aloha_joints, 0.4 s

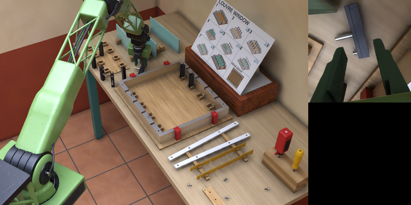R joints -9 60 85 3 26 -9, 1011 149 35, 15 4 -99, 27 -96 0, 40. Torso joints 749. Base. Camera -522 -841 1493, 62 37 -69, 51 -86 -1
[-0.150, 1.047, 1.476, 0.045, 0.462, -0.165, 0.39, 0.749, 0.000, 0.000, 0.000]

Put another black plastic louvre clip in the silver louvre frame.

[-0.150, 1.078, 1.475, 0.048, 0.433, -0.168, 0.32, 0.749, 0.000, 0.000, 0.000]
